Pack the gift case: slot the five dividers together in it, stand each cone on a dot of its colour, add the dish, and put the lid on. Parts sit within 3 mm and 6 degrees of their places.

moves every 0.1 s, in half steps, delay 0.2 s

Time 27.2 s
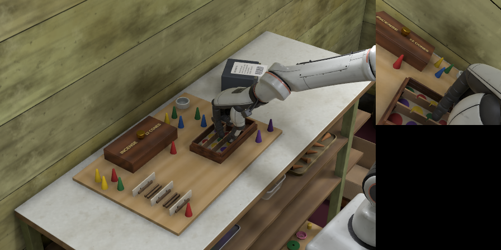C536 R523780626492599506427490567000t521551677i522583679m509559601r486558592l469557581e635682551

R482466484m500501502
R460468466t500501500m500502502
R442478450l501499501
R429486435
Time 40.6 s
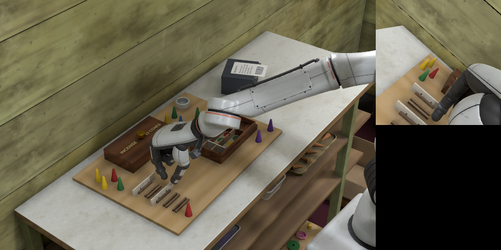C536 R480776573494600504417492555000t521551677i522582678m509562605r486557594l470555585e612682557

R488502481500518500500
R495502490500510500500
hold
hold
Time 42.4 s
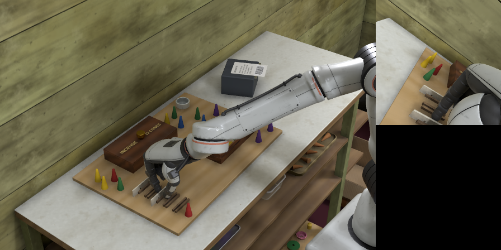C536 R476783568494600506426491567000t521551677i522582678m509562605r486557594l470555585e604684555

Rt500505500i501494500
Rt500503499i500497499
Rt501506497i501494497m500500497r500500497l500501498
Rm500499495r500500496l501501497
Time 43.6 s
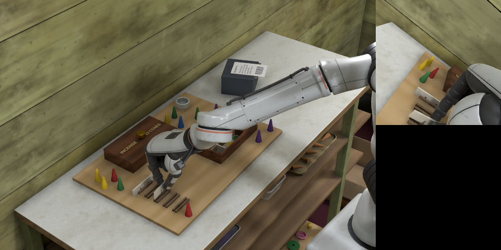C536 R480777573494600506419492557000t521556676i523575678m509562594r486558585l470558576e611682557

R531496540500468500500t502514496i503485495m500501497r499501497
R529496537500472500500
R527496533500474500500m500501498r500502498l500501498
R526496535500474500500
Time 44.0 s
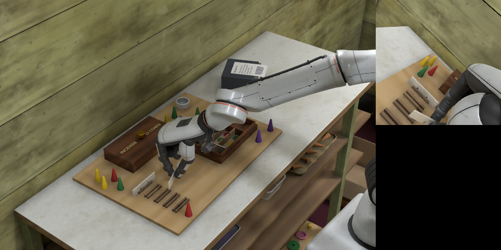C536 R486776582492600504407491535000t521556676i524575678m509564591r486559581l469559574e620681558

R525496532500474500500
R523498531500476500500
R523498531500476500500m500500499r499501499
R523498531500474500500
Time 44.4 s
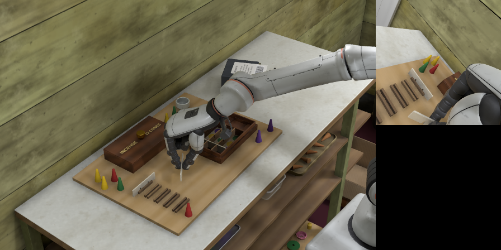C536 R491775589491600503402491517000t521556677i524575678m509564590r486560580l469560572e624681558

R525496532500472500500
R528496538500470500500
R532496543500466500500
R533494546500464500500
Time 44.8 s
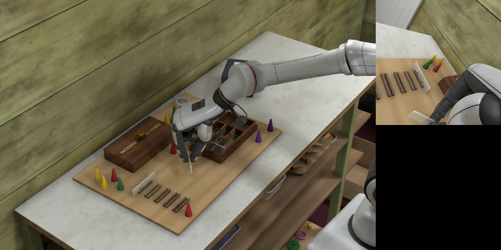C536 R497773597490600502401490493000t521556677i524575678m509564589r485561580l469560572e623681558

R533494546500462500500
R533496546500462500500
R534496547501462498500
R536496548499464497500
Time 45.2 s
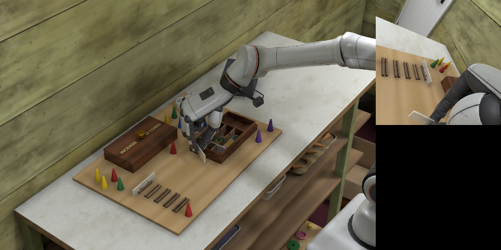C536 R504772607489599500407489465000t521556677i524575678m509564589r485561580l469560572e619682562

R534496547499464497500
R534498547501462498500
R536498545502464497500
R534500544500466496500
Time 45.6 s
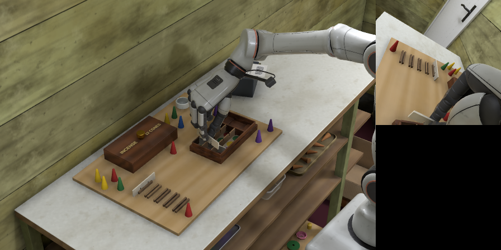C536 R510770616488599498418489444000t522556677i524575678m509564589r485561580l469560572e613683570

R530504539500468496500
R521514527500478496500
R512520515499486497500
R507514507t503515495
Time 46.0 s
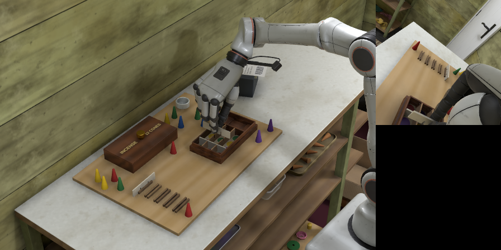C536 R516771625489599497432490427000t521556677i524575678m509564589r485561580l469560572e607686579

hold
R503502499
R501502498501500498500
hold
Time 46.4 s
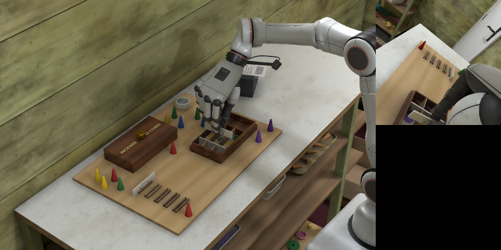C536 R517772626490599496435491425000t522556677i524575678m509564589r485561580l469560572e606687581

R503502499502504501500
R504504498502506504500
R504504498502506504500
R504504498503506502500
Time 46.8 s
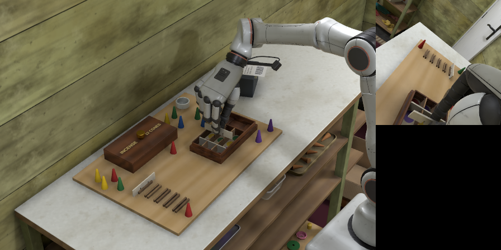C536 R517773625489599497433491426000t522556677i524575678m509564589r485561580l469560572e607686579

R504502498502506504500
R503504499502504504500
R503506499
R501508498
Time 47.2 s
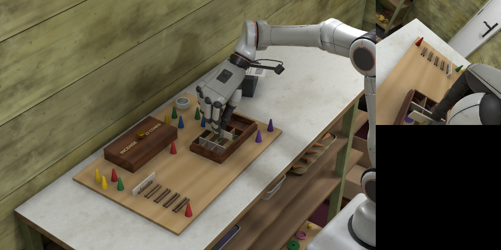C536 R517773625487599499430491429000t522556677i524575678m509564589r485561580l469560572e609685577

R501510498502500501500
R504510498
R504506498501500503500
R504504498
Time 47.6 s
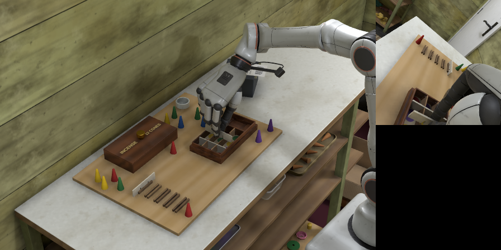C536 R517775625487599500430491429000t522556677i524575678m509564589r485561580l469560572e609685577

R504504498500500500500
R503504499498500496500
R499506502494500491500
R499506502494500491500
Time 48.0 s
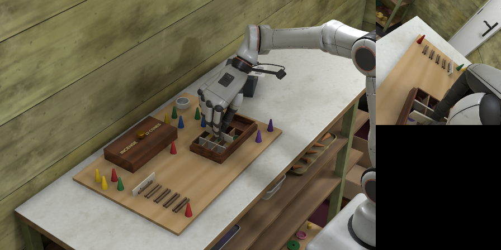C536 R518776625487599500430491429000t522557677i524575678m509564589r485561580l469560572e609685577

R500504500496500495500
hold
hold
hold
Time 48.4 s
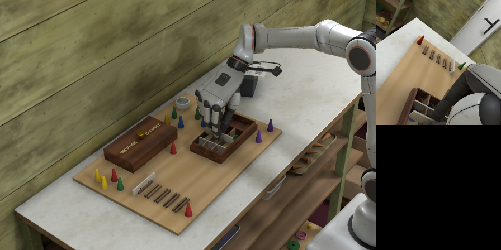C536 R517776625491600496430491429000t522556677i524575678m509564589r485561580l469560572e607686580

hold
R502508501
R500514500498502499500
R500518500
R500516500
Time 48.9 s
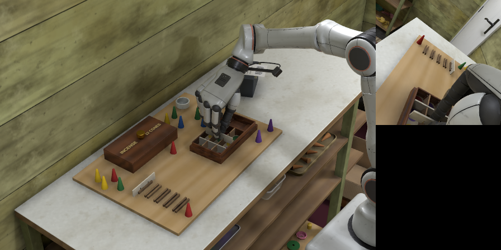C536 R517778625492600496429491430000t522556677i524575678m509564589r485561580l469560572e606686580

R503514499
R503512499
hold
hold
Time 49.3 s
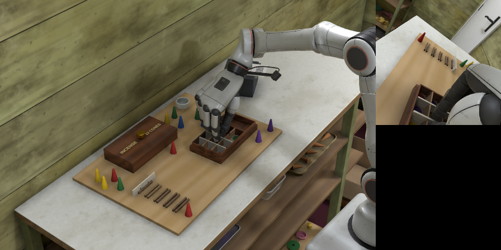C536 R517781625492600496429491430000t522556677i524575678m509564589r485561580l469560572e606687581

R501502498
hold
Rt503511496i501489496
Rt501504499i500496499
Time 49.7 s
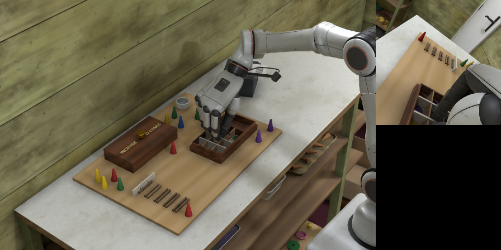C536 R517781625492600496429491430000t522556677i524575678m509564589r485561580l469560572e606687581

R503504499t500499500i500501500
Rt500499500i500501500
Rt500498500i500502500
Rt500498500i500502500
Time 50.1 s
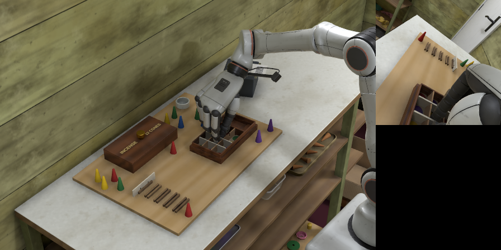C536 R517781625492600496429491430000t522555677i524577679m509564589r485561580l469560572e606687581

Rt500495500i499506500m500499502r500499502l500499502
Rt500495500m500501505r501496505l500500504
Rt500495500m500500507r500497509l501498505
R502498501i499501500m500496508r500500506l502497508
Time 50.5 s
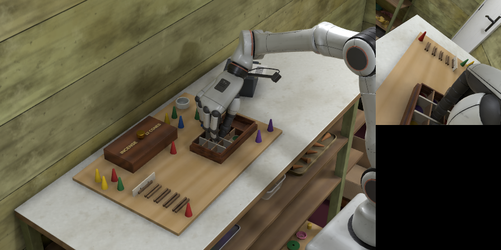C536 R517781625492600496429491430000t522551677i523581679m509564591r486559582l468559574e606687581

R502484501m500498509r500500504l501497506
R499468497500502500500t500501500m499501505r500500503l500500504
R488458485500510500500t500502500m499501505r500500503l500500503
R474462474500522500500r500500503
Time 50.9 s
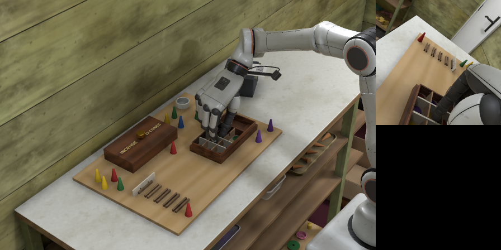C536 R517778625492600496429491431003t521548677i522582679m509562602r486558589l469556582e606686580

R464478466500530500500t500502500r500500503
R460496461500534500500m500500502l501499501
R457506459499536502500
R457506459501536503500
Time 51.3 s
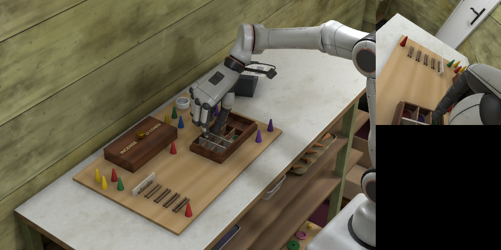C536 R510772619492600497416492447000t522551677i522582679m508562605r486558593l469556584e610684573

R458506458501536503500
R460504459501536503500
R459504460501536503500
R459504460501536503500
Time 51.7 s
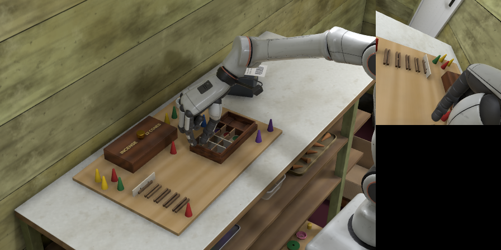C536 R500773610492600499404492472000t522551677i522582679m509562606r486557593l470555585e614682566

R457508459502536501500
R459506460502534501500
R461504464501532503500
R464504466501532503500
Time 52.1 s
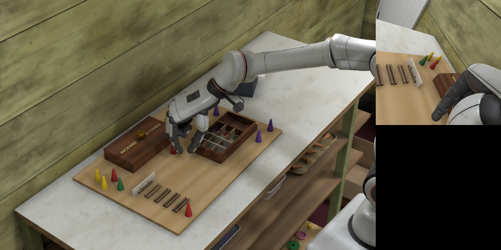C536 R490774602492600501400493498000t522551677i522582679m509562606r486557593l470555585e616682562

R468504468502528501500
R468504468502528501500
R467504470502526501500
R468504471501526503500
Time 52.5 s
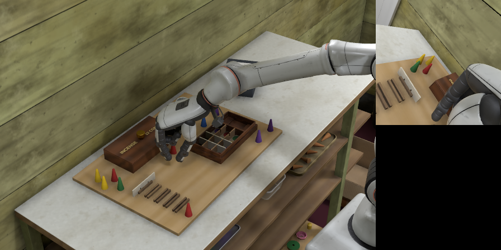C536 R482775594493600502403492521000t522551677i522582679m509562606r486557593l470555585e614682561

R468504471501528503500
R467504470502528501500
R462504467500532500500
R458506462500536500500
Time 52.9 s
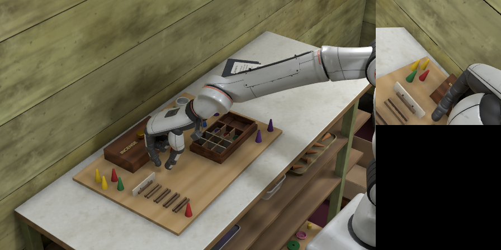C536 R475775588493600504409492540000t522551677i522582679m509562606r486557593l470555585e609683560

R460504466502534501500
R465504469502528501500
R474502477501522503500
R485502486499514502500
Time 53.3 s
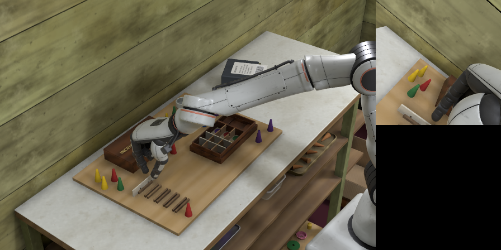C536 R466776580494600505422492562000t522551677i522582679m509562606r486557593l470555585e598686558

R494500494500506500500
hold
hold
hold
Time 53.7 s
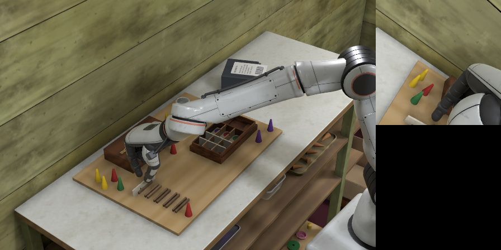C536 R463776578494600506426492567000t522551677i522582679m509562606r486557593l470555585e595687557

hold
R503514499
R503526499
R502530501
R502526501499502502500
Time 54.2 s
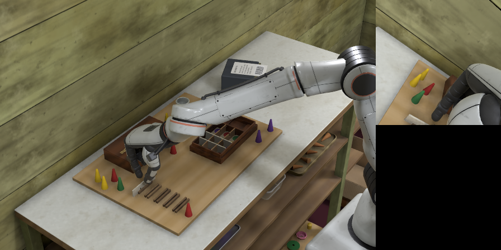C536 R464779578494600505426492566000t522551677i522582679m509562606r486557593l470555585e594687557

R503518499
R503506499500500500500
hold
hold
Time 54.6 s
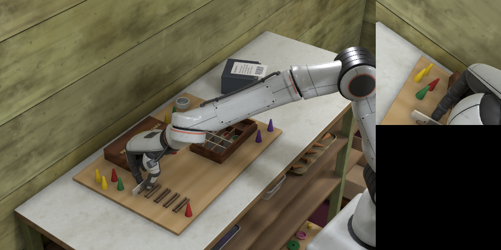C536 R463783578494600505426492567000t522551677i522582679m509562606r486557593l470555585e593687557

R502502501t500502500i501496500
Rt500505500i501494500
Ri501493500
R503502499t500501499i500497499
Rt501506498i501493497m500500498r500500499l500500499
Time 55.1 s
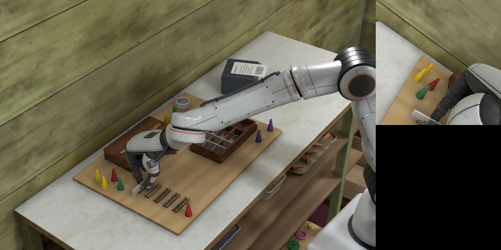C536 R463783578494600505426492567000t522553677i523578679m509562606r486557593l470555585e593688557

Rm500500495r500500497l500501497
Rt500506498i501494498r500500496l501500496
R502500501t500507498m500500495r500500496l501501496
R503484502i501494498m500500496r500501496l501501497
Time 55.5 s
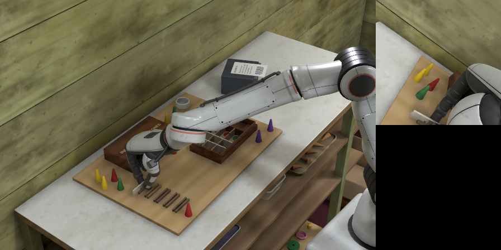C536 R464783578494600505426492567000t522554676i524575678m509562602r486557590l470556582e593687557

R509468505500496500500t501508498i501492498m500500496r500501497l500501497
R522460518502484501500t501508498i501491497m500500496r500501497l500501497
R537464532502472501500t501509497i502490496m501500496r500501497l500501497
R547476543500466500500t501511497i502489496m501501497r500501497l500501497
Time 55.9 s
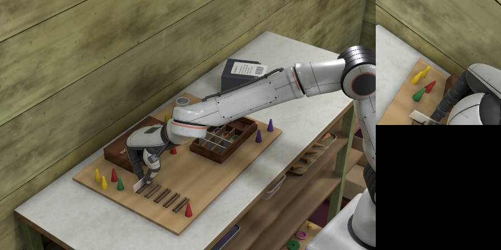C536 R465777580493600506423491563000t522555676i523575678m509562596r486558586l470557578e597686558

R548490544498464499500t501512496i502489496m500501497r499501497
R546498540500468500500t501513496i502488496m500501497r499501497l500501498
R542498535499470502500t501514496i502486495m500500497l500501498
R538498533500472500500r500502498
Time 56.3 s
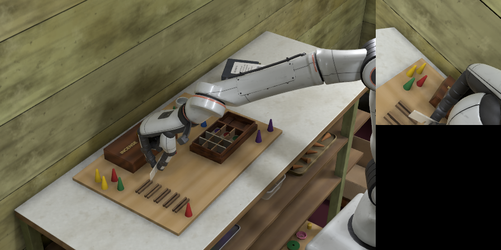C536 R475774589492600505409491541000t521556676i524575678m509564592r486559582l469558575e610683560

R536496534500474500500
R537498532500474500500
R537498532500472500500t502513495m500501499r500501498l500500499
R538498533498472499500
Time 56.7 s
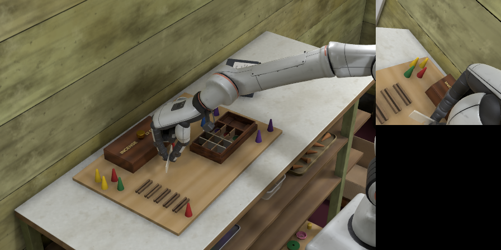C536 R483773596491600504403490521000t521556676i523575678m509563591r486561581l469559573e615682561

R538498533498472499500
R541498537500468500500
R545498542500464500500
R547496543500464500500
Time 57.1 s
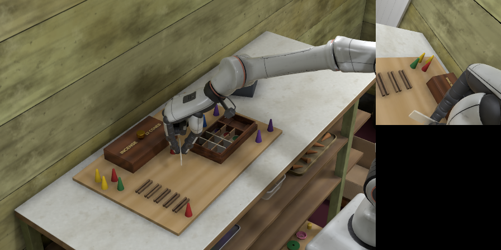C536 R491772604490600502400490499000t521556676i523575678m509564590r486561579l468559572e617682562

R548496544500464500500
R549498542500464500500
R548500544501462498500
R548498544500462496500
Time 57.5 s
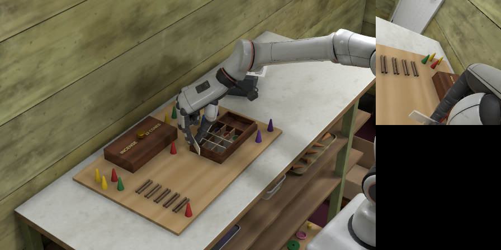C536 R501771613488599500405489472000t521556676i523575678m509564590r486561579l468559572e616682565

R550500545500462496500
R550500545499462497500
R550500545499462497500
R548502544500464496500
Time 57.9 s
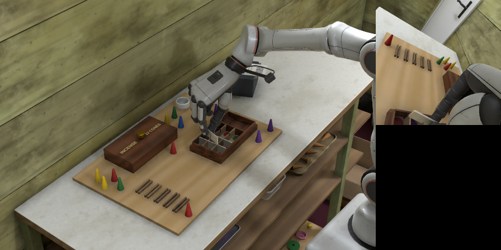C536 R511770623488599499417489446000t521556676i523575678m509564590r486561579l468559572e611684573

R544506539500468496500
R535514531500474496500
R523520519500482496500
R512516507
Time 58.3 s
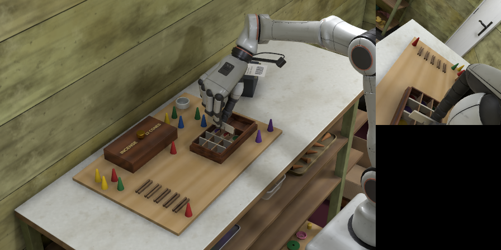C536 R520771631489599497432490428000t521556676i523575678m509564590r486561579l468559572e608687581

R505506503
hold
R503502499
hold
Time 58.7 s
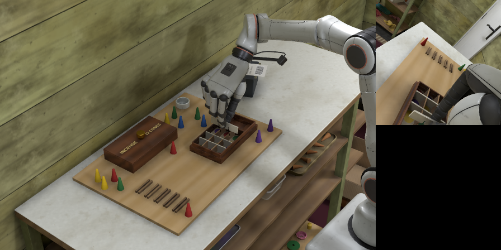C536 R522772632490599497434491425000t521556676i523575678m509564590r486561579l468559572e606687583

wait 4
R503508495502502501500
R504514493504504505500
R503512495504504505500
R504510498502502504500
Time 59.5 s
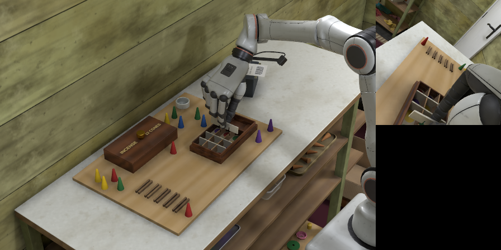C536 R522774632490599497434491426000t521556676i523575678m509564590r486561579l468559572e607687582

R504508498
R504506498502500501500
R504504498501500498500
R502504497498500496500
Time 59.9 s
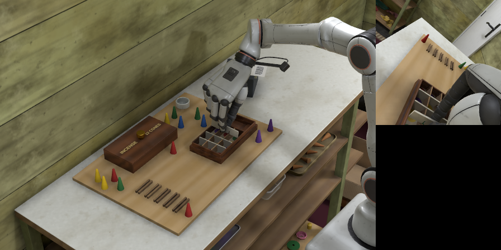C536 R522775631488599499433491427000t521556676i523575678m509564590r486561579l468559572e608686581

R500504500494500494500
R498506503494500491500
hold
hold
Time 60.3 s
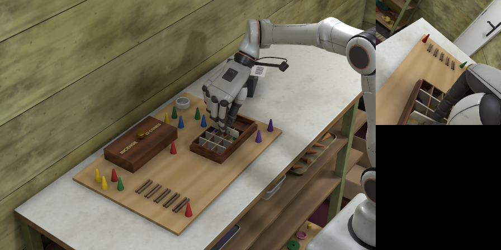C536 R522776631492600496432492427000t521556676i523575678m509564590r486561579l468559572e606687583

R503500499500500500500
hold
R501502498
R501508498
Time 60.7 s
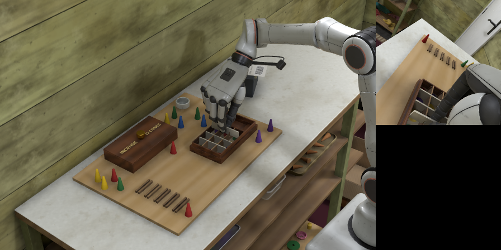C536 R522776632493600496432492427000t521556676i523575678m509564590r486561579l468559572e606688584

R501514498498502499500
R500516500
R503516499500500500500
R503514499
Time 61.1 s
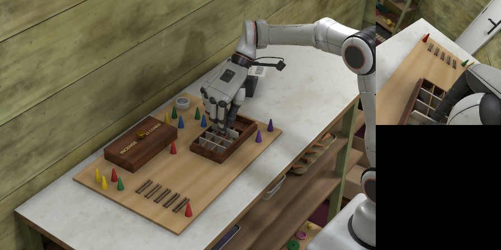C536 R522778631494600495432492427000t521556676i523575678m509564590r486561579l468559572e605688584

R501512498
R501508498
hold
hold
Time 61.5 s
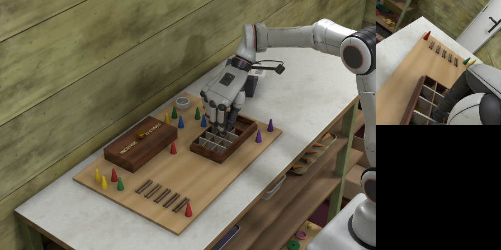C536 R522781631494600495432492427000t521556676i523575678m509564590r486561579l468559572e605688585

R503502499t502510497i502490496
R503504499t501503499i501497499
Rt500499500i500501500
Rt500499500
Rt500498500i499502500
Rt500498500i499502500
Rt500496500i499504500
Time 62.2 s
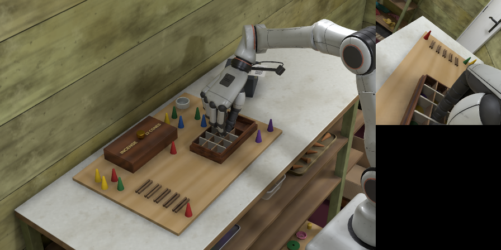C536 R522781631494600495432492427000t521554676i523577678m509564590r486561579l468559572e605688585

Rt500497500
Rt500499500i499504500m500497505r500498506l501497503
hold
Ri500502500r500498503l501498503
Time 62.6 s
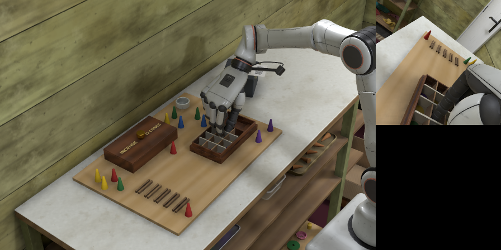C536 R522781631494600495432492427000t521552676i523580678m509564591r486561580l468558573e605688585

Rm500501502r500499501
Rt501499500l500501501
Rl500501501
hold
R500498500t500495501i499503500m500500502r500500502l501500502
R500486500t500493501i499504500m499499505r500498504l501498504
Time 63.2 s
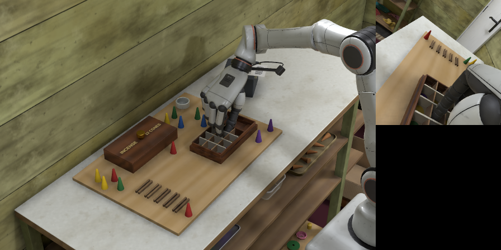C536 R522781631494600495432492427000t522552676i523582678m510563596r486559585l469557576e605688585

R502468501t499492501m499498505r500499506l501498504
R496448510500506500500m500499505r500499506l501498504
R486440522500516500500t500499500m500500503r500500503l501500502
R475462536501524498500t500502500m500500503r500500503l501500502
